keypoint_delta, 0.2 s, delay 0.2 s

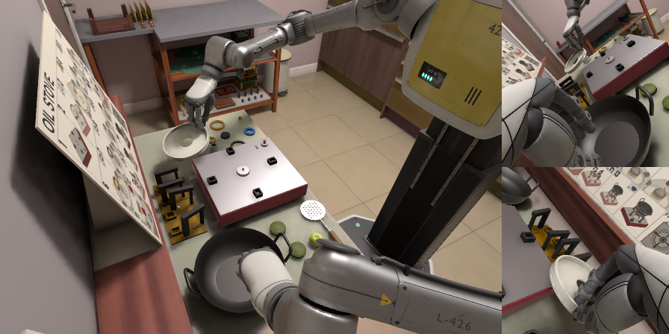R -152 567 784, -8 99 -11, -56 -13 -82, 0, tips 18 46 133, 25 59 136, 7 57 135, -11 46 60. L 27 541 247, -8 98 19, 42 20 -88, 26, tips 15 -30 134, 25 -71 135, 7 -72 135, -11 -43 71. Base. Camera 699, 1 69 72, 100 -1 0

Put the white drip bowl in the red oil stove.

R589506475485497475486492475t503541475i495476487m498477484r500500500 L500500500501501496498499504t500500500i500500500m500500500r500500500 B500500500
